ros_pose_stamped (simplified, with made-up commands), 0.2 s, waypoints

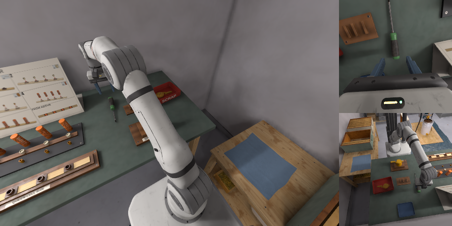R 697 121 99, -1 2 -100, 14 99 1, 60. Camera -6 108 562, 59 -34 -73, -49 -87 0
pose: {position: {x: 0.6971, y: 0.1213, z: 0.0989}, orientation: {x: -0.070, y: -0.997, z: -0.007, w: 0.006}}
gripper: {position: 0.0598}

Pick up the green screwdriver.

pose: {position: {x: 0.7014, y: 0.1232, z: 0.0729}, orientation: {x: -0.060, y: -0.998, z: 0.000, w: 0.002}}
